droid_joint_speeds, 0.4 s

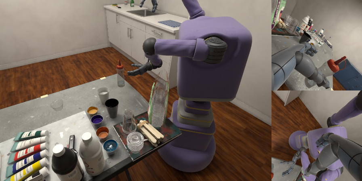R joints 155 6 -139 59 -4 114 -1, 460 -107 1264, 9 49 -87, -84 -42 -33, 78, tips 16 -7 105, 26 87 106, 7 87 106. L joints 98 -6 -133 98 -139 116 60, 528 86 898, 99 -4 -17, -2 -99 12, 83, tips 17 11 104, 26 -92 106, 7 -92 106. Torso joints 294. Camera 293 1022 1439, 17 -78 -61, -98 -21 1

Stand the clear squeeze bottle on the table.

[0.00, 0.00, 0.00, 0.00, 0.00, 0.00, 0.00, 0.05, 0.000, 0.000, 0.000, 0.000, 0.000, 0.000, 0.000, 0.000, 0.000, 0.27, 0.13, 0.22, 0.44, 0.28, -0.01, 0.09, 0.00, 0.000, 0.000, 0.000, 0.000, 0.000, 0.000, 0.000, 0.000, 0.000, 0.001]
